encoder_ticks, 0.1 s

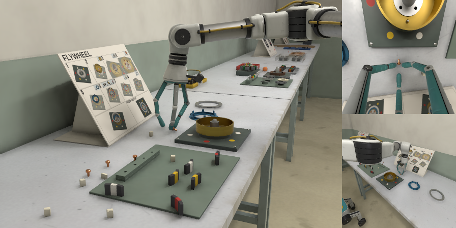R joints 102 59 -101 86 95 -77 -34, 669 -427 12, 8 9 -99, 49 86 12, 25, tips 0 -15 200, 14 8 200, -22 13 200. Torso joints 255. Base. Camera 207 598 356, 39 -88 -26, -91 -41 0
3205,2721,901,3026,3127,1175,1658,25,0,-15,200,14,8,200,-22,13,200,255,0,0,2048

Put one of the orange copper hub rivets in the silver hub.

3205,2721,901,3026,3127,1175,1658,26,0,-13,200,13,8,199,-27,16,200,255,0,0,2048
